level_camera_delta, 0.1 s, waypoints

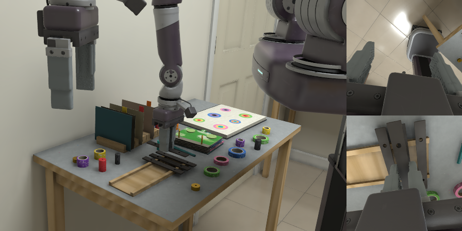R 8 452 1045, 0 100 0, 59 0 81, 17. L -138 155 546, 0 100 0, 8 0 100, 94. Base. Camera 515, 2 32 95, 100 -6 0

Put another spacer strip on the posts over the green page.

R571481628500503500483 L500500501500500500500 B500500500
